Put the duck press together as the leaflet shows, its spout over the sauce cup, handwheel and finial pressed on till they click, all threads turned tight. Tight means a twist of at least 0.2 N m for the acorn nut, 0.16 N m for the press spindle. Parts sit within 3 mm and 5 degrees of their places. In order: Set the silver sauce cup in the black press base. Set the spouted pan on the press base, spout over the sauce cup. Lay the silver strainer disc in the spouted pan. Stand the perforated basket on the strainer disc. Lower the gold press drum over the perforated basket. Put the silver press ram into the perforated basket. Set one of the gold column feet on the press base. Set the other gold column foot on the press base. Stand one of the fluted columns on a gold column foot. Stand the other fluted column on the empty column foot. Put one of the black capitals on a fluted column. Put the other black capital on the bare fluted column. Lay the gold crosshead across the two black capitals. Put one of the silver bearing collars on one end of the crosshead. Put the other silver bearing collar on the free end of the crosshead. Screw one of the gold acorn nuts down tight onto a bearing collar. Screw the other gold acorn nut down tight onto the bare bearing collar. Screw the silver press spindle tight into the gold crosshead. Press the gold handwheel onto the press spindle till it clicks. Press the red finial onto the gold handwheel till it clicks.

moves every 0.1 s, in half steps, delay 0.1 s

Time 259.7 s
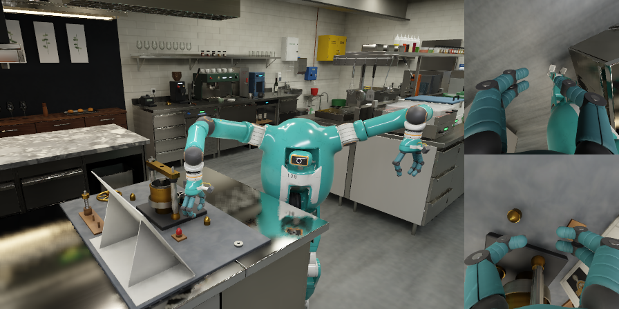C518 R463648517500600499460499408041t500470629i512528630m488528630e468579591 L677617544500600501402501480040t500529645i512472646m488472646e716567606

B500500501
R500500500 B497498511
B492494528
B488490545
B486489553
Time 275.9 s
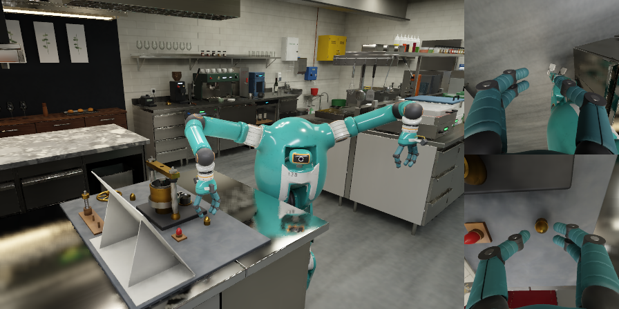C518 R473656528501600499575500566037t500472646i512527647m488526646e456578598 L689617571500600501408501461040t500529645i512472646m488472646e715567640

R500530500
R500522498
R500514500
R500506500
hold
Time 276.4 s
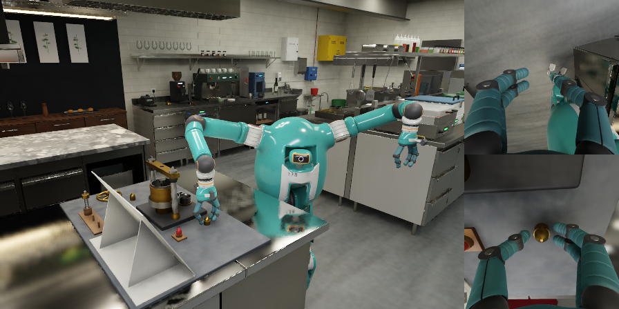C518 R473661528500600499575501566037t500472646i512527647m488526646e457579597 L689617571500600501408501461040t500529645i512472646m488472646e715567640

hold
Rt500502500i500498500m500499500
Rt500505500i500495500m500495500
Rt500505500i500495500
Rt500505500i500495500m500495500
Rt500505500i500495500m500495500
Rt500505500i500495500m500495500
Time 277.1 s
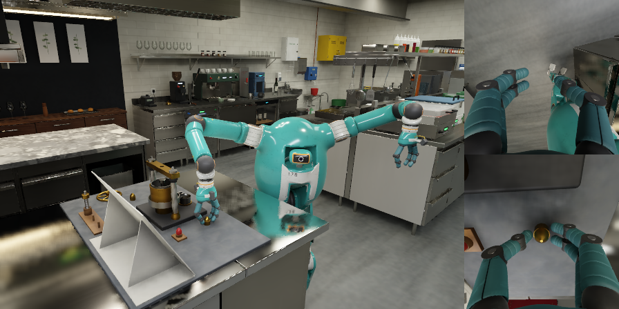C518 R473661528500600499575501566026t500478646i512521647m488521646e457579597 L689617571500600501408501461040t500529645i512472646m488472646e715567640

Rt500501500i500495500m500495500
Rt500499500i500495500m500495500
Rt500503499i500498499m500499499
Rt500514495i500492497m500493497
Rt500524490i500486494m500486494
Rt500527487i500481492m500481493
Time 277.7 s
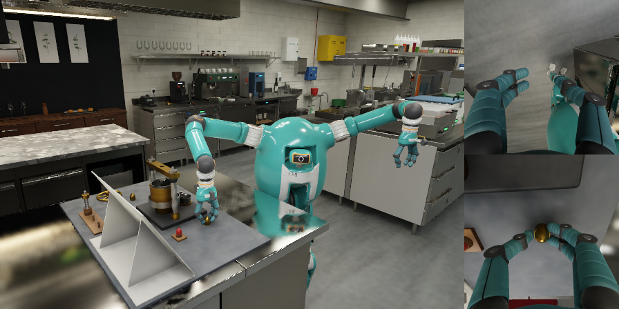C518 R473661528500600499575501566018t500482645i512517647m488517646e457579597 L689617571500600501408501461040t500529645i512472646m488472646e715567640

Rm500481492
Ri500479491
Rm500481492
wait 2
R500488500
R500472500
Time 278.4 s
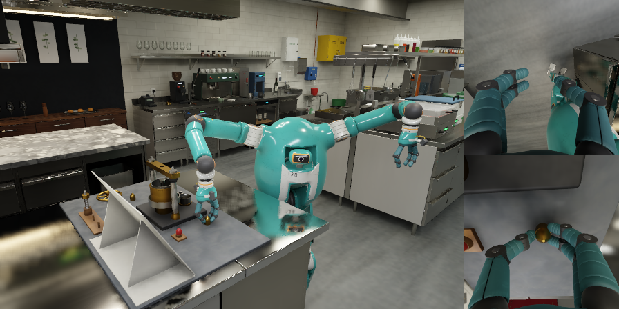C518 R473661528500600499575501566016t500483645i512517646m488516646e456579597 L689617571500600501408501461040t500529645i512472646m488472646e715567640

R498452500
R496438501
R492422502
R486410501
R482406502
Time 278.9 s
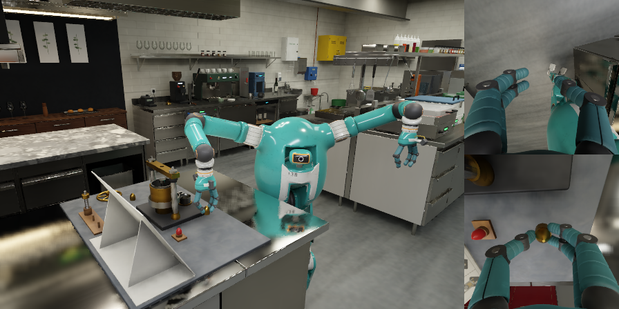C518 R472644528501600498575501566016t500483645i512517646m488516646e456575601 L689617571500600501408501461040t500529645i512472646m488472646e715567640

R478408503
R474408502e503478505
R470410503
R466410504
R462412502
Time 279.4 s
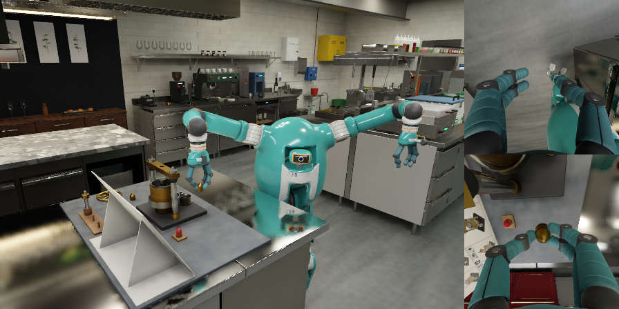C518 R464617529501600498575500566016t500483645i512517646m488516646e456571603 L689617571500600501408501461040t500529645i512472646m488472646e715567640

R458416503
R451420503
R444428504
R438440506500502502500
R438464506
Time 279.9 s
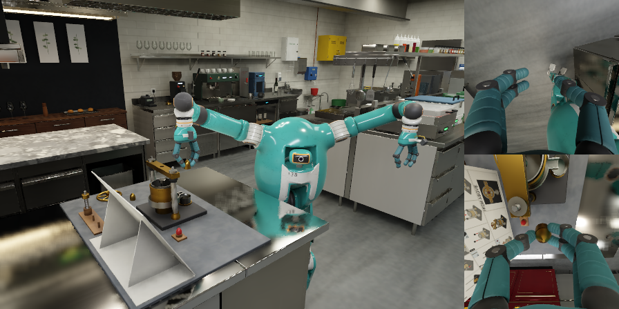C518 R451598530501600499575500566016t500483645i512517646m488516646e460567599 L689617571500600501408501461040t500529645i512472646m488472646e715567640

R444486504500500502500
R462508502e504498499
R482518502
R494512501
hold
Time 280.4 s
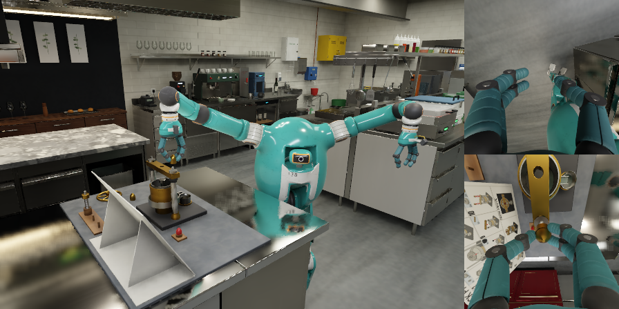C518 R441597531501600499575500566016t500483645i512517646m488516646e461566598 L689617571500600501408501461040t500529645i512472646m488472646e715567640

R500500500
hold
R500500500
R497504497503500497500
R497508495507500494500
R499510494505500495500
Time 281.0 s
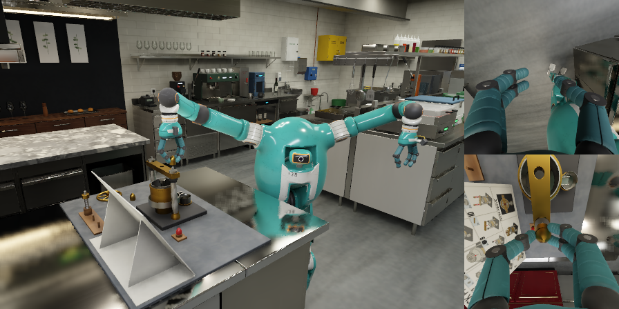C518 R440598531502600500576498565016t500483645i512517646m488516646e463567595 L689617571500600501408501461040t500529645i512472646m488472646e715567640

R500508498
R500508502
R500508502
R500510500
R500508498
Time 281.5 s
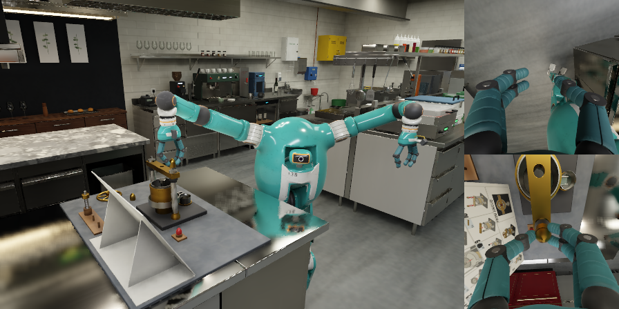C518 R440601531503600502576496565016t500483645i512517646m488516646e462568595 L689617571500600501408501461040t500529645i512472646m488472646e715567640

R500506500
Rt500523489
hold
hold
R500502500
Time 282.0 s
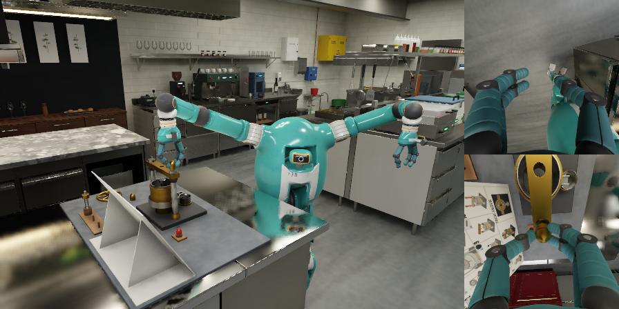C518 R440602531504600502576496565016t500483645i512517646m488516646e462568596 L689617571500600501408501461040t500529645i512472646m488472646e715567640

R500506500
hold
R500502498500506500500
R500502500500542500500
R498502500500582502500
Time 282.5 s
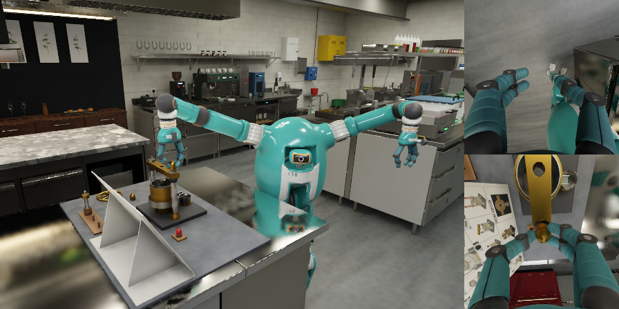C518 R440602531504600502579496561016t500483645i512517646m488516646e461568596 L689617571500600501408501461040t500529645i512472646m488472646e715567640

R498502500500602502500
R500502502500604502500e495496513
R500502502500604502500
R500502502500604500500
R500502502500604500500
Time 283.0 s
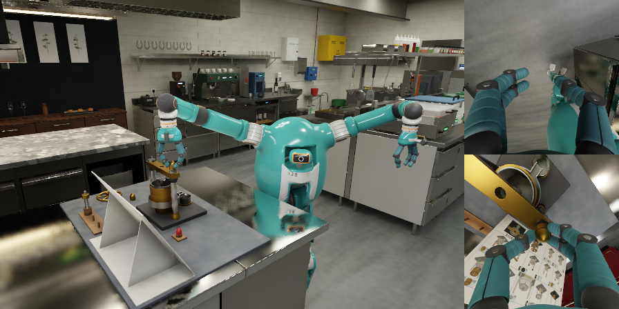C518 R440602531503600499596497473016t500483645i512517646m488516646e460568599 L689617571500600501408501461040t500529645i512472646m488472646e715567640

R502500500500604502500
R502500500500604502500e497494507
R502502500500604502500
R502502500502604500500
R502500500502604500500
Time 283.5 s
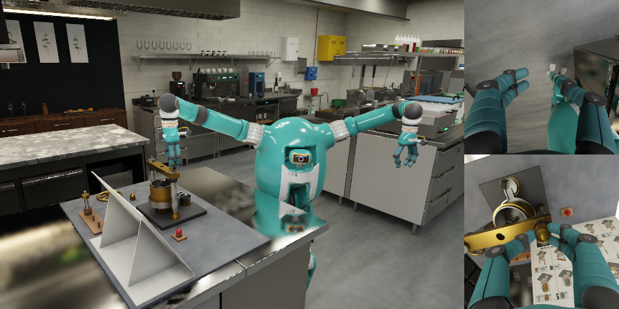C518 R440603532500600499532499405016t500483645i512517646m488516646e459568600 L689617571500600501408501461040t500529645i512472646m488472646e715567640

R504502499502604500500e502492500
R503502497500604500500
R503500497500604500500
R502500498502604500500
R502502498502604500500
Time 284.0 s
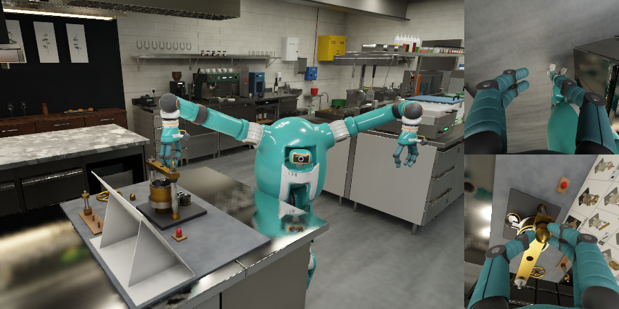C518 R441603532501600500432500427016t500483645i512517646m488516646e460567600 L689617571500600501408501461040t500529645i512472646m488472646e715567640

R502502498500604500500
R501500496500604500500e504494499
R501500496500604500500
R501502496500604500500
R501502496500604500500
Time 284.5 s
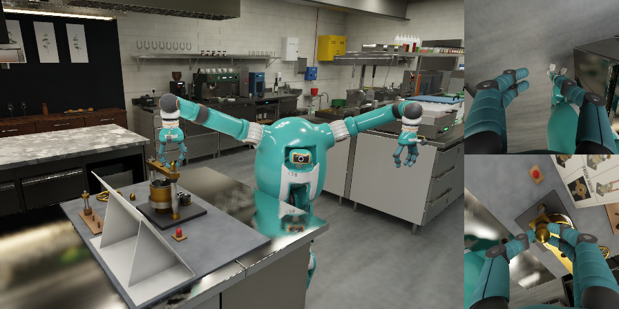C518 R441603531501600500401501515016t500483645i512517646m488516646e460566599 L689617571500600501408501461040t500529645i512472646m488472646e715567640

R499500496500604500500e504494499
R499500496500604500500
R499502496500604500500
R499502496500604500500
R499500496500604502500
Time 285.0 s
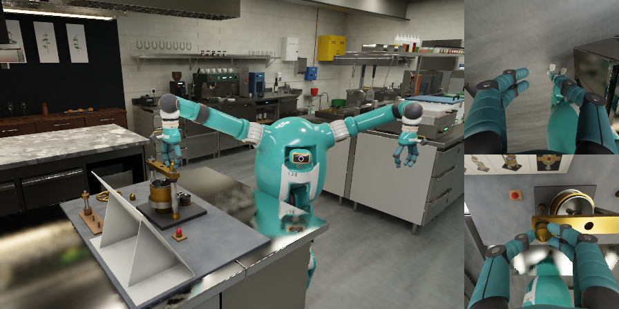C518 R441603531501600500448500585016t500483645i512517646m488516646e461566599 L689617571500600501408501461040t500529645i512472646m488472646e715567640

R497500497500596502500e504494499
R498502498500560500500
R500500498498522500500
hold
R500502498500500500500
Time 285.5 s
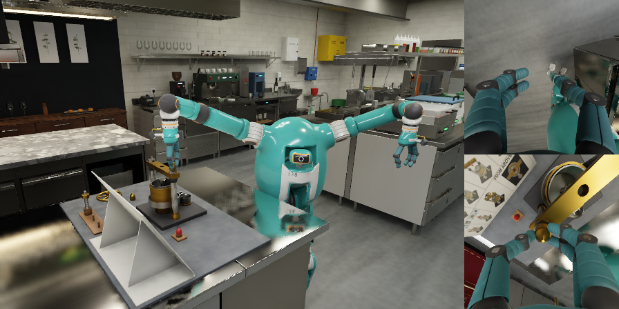C518 R441603531500600500501500600016t500483645i512517646m488516646e461565599 L689617571500600501408501461040t500529645i512472646m488472646e715567640

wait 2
Rt500518492i500484493m500485494
Rt500506498i500494498m500495498
Rt500499500i500501500m500501500
Rt500498500i500502500m500502500
Rt500497500i500503500m500503500
Rt500496500i500503500m500503500
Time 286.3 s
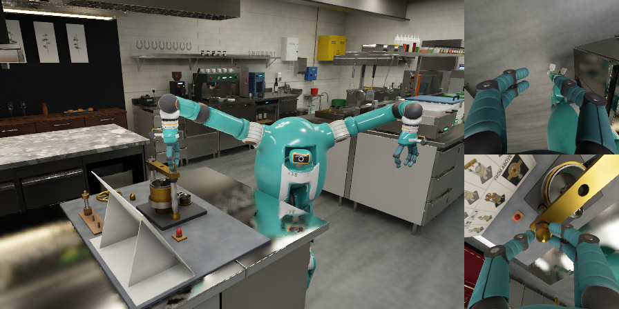C518 R441603531500600500501500600022t500481645i512520647m488519646e462565599 L689617571500600501408501461040t500529645i512472646m488472646e715567640

Ri500503500m500503500
hold
Rt500498500
Rm500501500
R500500500500492500500m500501500
R500500500500456500500t500499500
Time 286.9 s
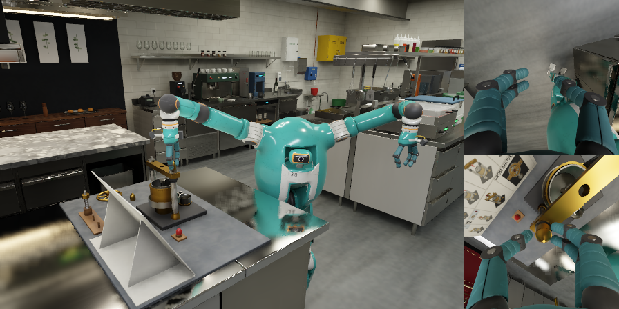C518 R441603531500600500499500600029t500476645i512523647m488522646e462565599 L689617571500600501408501461040t500529645i512472646m488472646e715567640

R502500502500418500500
R502500502500400498500
R500500502500396498500e498498502
R500502502500394500500i500501500
R502500502500394500500
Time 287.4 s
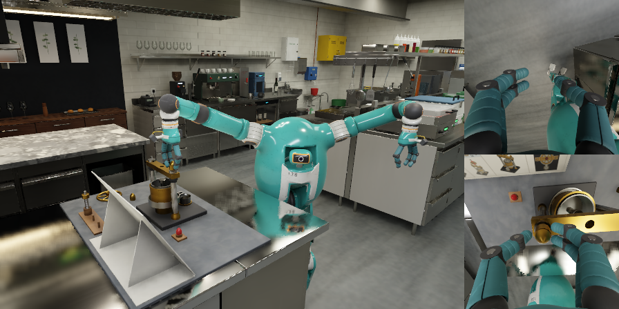C518 R441603531501600500422501563030t500476645i512523647m488523646e461566599 L689617571500600501408501461040t500529645i512472646m488472646e715567640

R500500502500396500500
R498500500500396500500
R498500502500396500500e498496502
R498500502500396500500
R500500500500394498500
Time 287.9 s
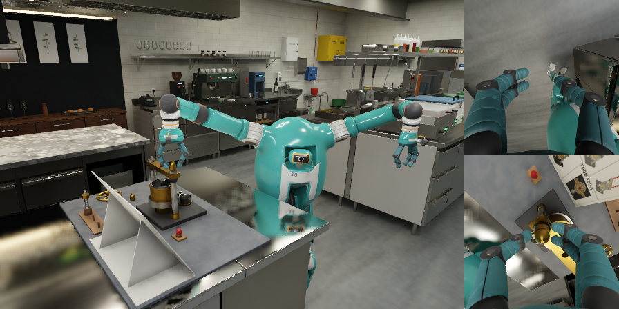C518 R441603531500600500404500470030t500476645i512524647m488523646e460566600 L689617571500600501408501461040t500529645i512472646m488472646e715567640

R498502500500394500500
R498500500500396500500
R498500500500396500500
R498500500500394500500e500498498
R498502500500396500500
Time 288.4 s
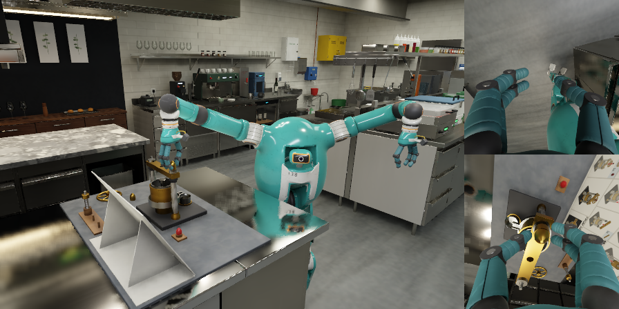C518 R440603532500600500472500404030t500476645i512524647m488523646e460567600 L689617571500600501408501461040t500529645i512472646m488472646e715567640

R500500498500396500500
R500500498502394500500
R500500498502394500500
R500500498500396500500e502496498
R500500500500396500500
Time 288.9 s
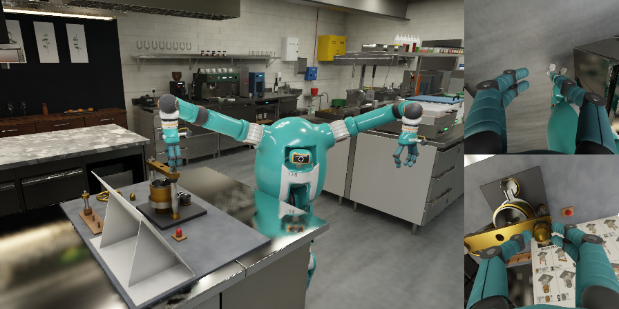C518 R440603531500600500571500430030t500476645i512524647m488523646e460568599 L689617571500600501408501461040t500529645i512472646m488472646e715567640

R500500500500394500500
R500502500500394500500
R500500498500396500500
R500500498500396500500e502496498
R502500500500394498500
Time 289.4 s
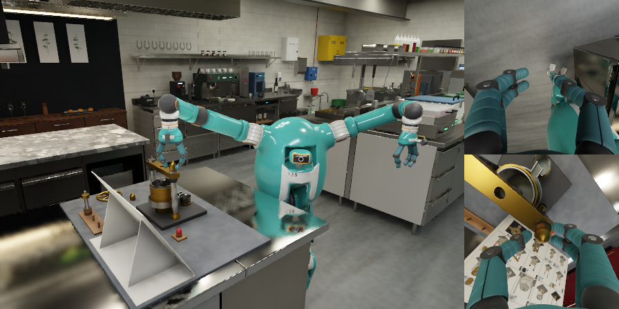C518 R440603531500600500599500510030t500476645i512524647m488523646e460568599 L689617571500600501408501461040t500529645i512472646m488472646e715567640

R502500500500394498500
R500500500500396500500
R502500500500396500500
R502500500500402500500
R500500500500438500500
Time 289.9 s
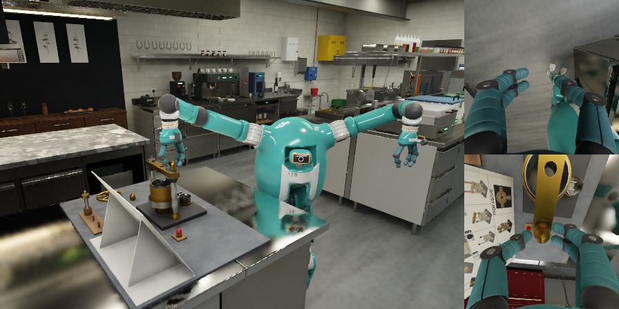C518 R441603531501600500548500588030t500476645i512524647m488523646e460569598 L689617571500600501408501461040t500529645i512472646m488472646e715567640

R500500500
hold
hold
Rt500504500i500495500m500496500
hold
Rt500504500i500495500m500496500
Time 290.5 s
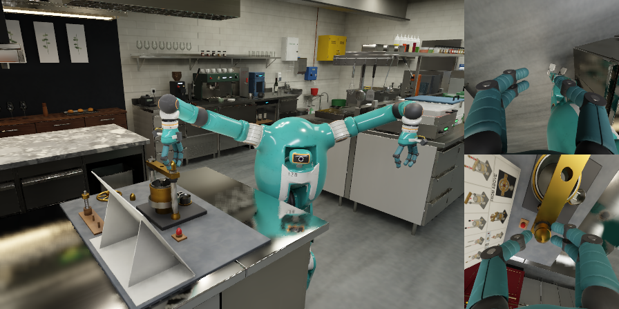C518 R441603531501600500540500592025t500478645i512521647m488521646e460569598 L689617571500600501408501461040t500529645i512472646m488472646e715567640

Rt500504500i500495500m500496500
Rt500504500i500495500m500496500
Rt500504500i500499499m500496500
Rt500499500i500500499m500496500
Rt500504498i500495498m500498499
Rt500513494i500487496m500491496
Rt500520492i500483495m500487495
hold
Rt500517493
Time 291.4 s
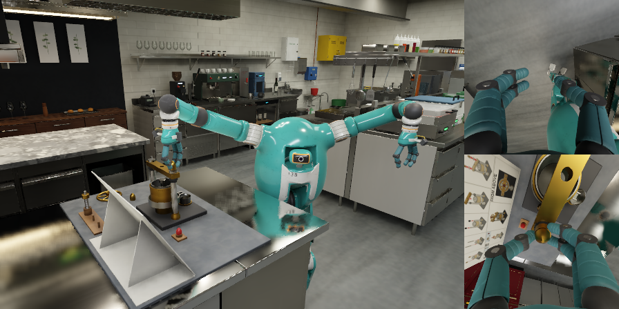C518 R441603531501600500540500592015t500483645i512517647m488515646e460569598 L689617571500600501408501461040t500529645i512472646m488472646e715567640

R500500500500522500500e503490503
R500500500500564500500i500485494m500488495
R500500500500594500500
R500500500500602500500
R500500500500604502500
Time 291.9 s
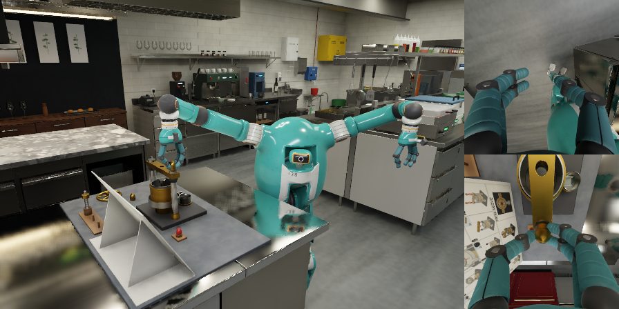C518 R440603531501600500585499553015t500483645i512516646m488515646e460568598 L689617571500600501408501461040t500529645i512472646m488472646e715567640

R500500500500604502500
R500500500500604500500
R500500500500604500500t500518492i500484494m500488495e501496506
R500500500500604500500t500521490i500482493m500486494
R502500500500604500500t500517493i500485495m500489496
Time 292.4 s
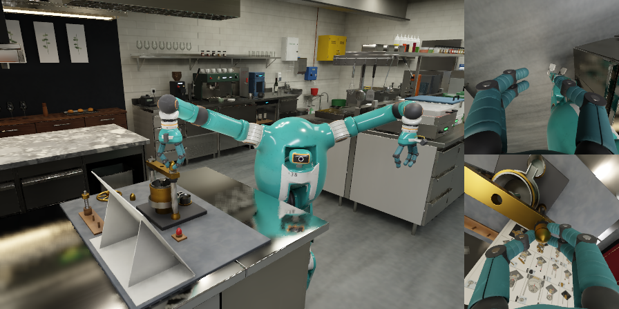C518 R440603531501600500592499460015t500483645i512516646m488514646e460568599 L689617571500600502408501461040t500529645i512472646m488472646e715567640

R502500500500604500500t500518492i500485494m500488495
R502500500500604500500t500521490i500483493m500486494e501494504
R502500500500604502500t500523488i500481492m500484493
R502500500500604502500t500525488i500480492m500483493
R502500500500604500500t500522490i500482493m500485494
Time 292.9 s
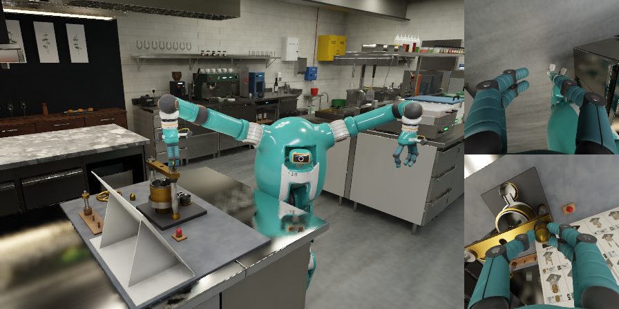C518 R440603532500600500518500402015t500483645i512516646m488514645e460567599 L689617571500600501408501461040t500529645i512472646m488472646e715567640

R502498498498604500500t500524488i500480492m500483493
R502498498500604500500e502494500
R502500498500604500500
R502500498500604502500m500484493
R502498498500604502500
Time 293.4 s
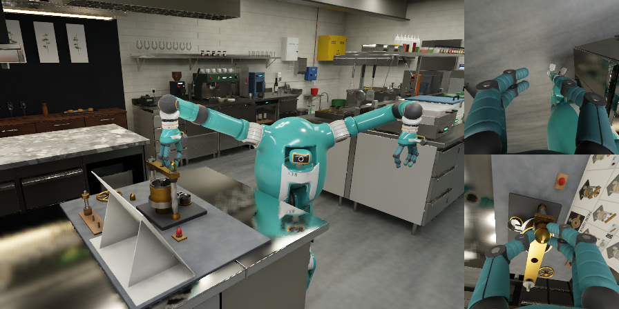C518 R441603532500600500429501429014t500483645i512516646m488514645e460567600 L689617571500600501408501461040t500529645i512472646m488472646e715567640

R502500498500604500500
R500500498498604500500e500492502
R500498498498604500500
R499500496500604500500
R499500496500604500500
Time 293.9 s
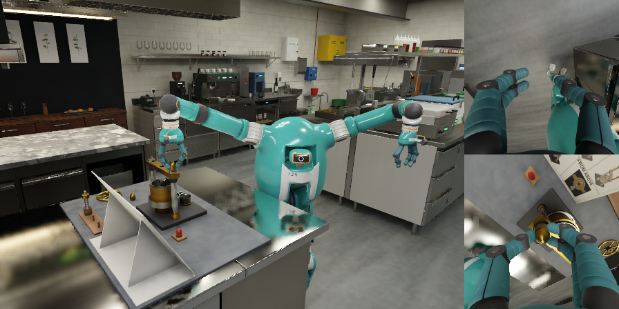C518 R441603532501600500402501518014t500483645i512516646m488514646e460566600 L689617571500600501408501461040t500529645i512472646m488472646e715567640

R499498496500606502500
R500500498500606500500e502492500
R500500498500604500500
R498498498500604500500
R498498498500604500500
